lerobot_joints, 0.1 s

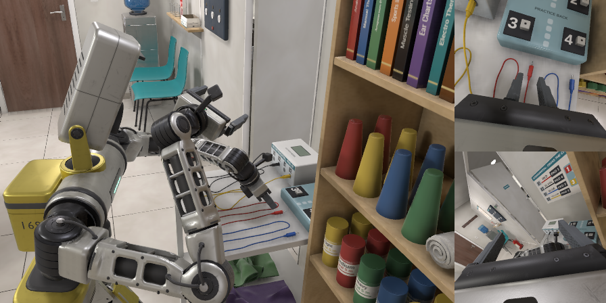R joints 81 16 -29 124 -119 74 59, 370 42 1301, 49 87 -7, 77 -47 -42, 110. L joints 60 48 -62 110 -140 89 69, 529 242 894, 55 16 -82, 28 -96 0, 30. Torso joints 360. Base. Camera 347 -863 1635, 3 89 -45, 100 -4 1
{"right_j1.pos": 81.0, "right_j2.pos": 16.5, "right_j3.pos": -29.4, "right_j4.pos": 124.3, "right_j5.pos": -118.9, "right_j6.pos": 74.3, "right_j7.pos": 59.0, "right_grip.pos": 100, "left_j1.pos": 59.9, "left_j2.pos": 48.0, "left_j3.pos": -61.8, "left_j4.pos": 110.2, "left_j5.pos": -140.2, "left_j6.pos": 88.9, "left_j7.pos": 69.1, "left_grip.pos": 27, "t1.pos": 359.6, "forward.pos": 0.0, "left.pos": 0.0, "turn_left.pos": 0.0}

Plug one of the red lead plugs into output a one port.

{"right_j1.pos": 81.0, "right_j2.pos": 16.5, "right_j3.pos": -29.4, "right_j4.pos": 124.3, "right_j5.pos": -118.9, "right_j6.pos": 74.3, "right_j7.pos": 59.0, "right_grip.pos": 100, "left_j1.pos": 59.1, "left_j2.pos": 46.9, "left_j3.pos": -62.5, "left_j4.pos": 105.3, "left_j5.pos": -141.4, "left_j6.pos": 84.7, "left_j7.pos": 66.8, "left_grip.pos": 27, "t1.pos": 359.6, "forward.pos": 0.0, "left.pos": 0.0, "turn_left.pos": 0.0}
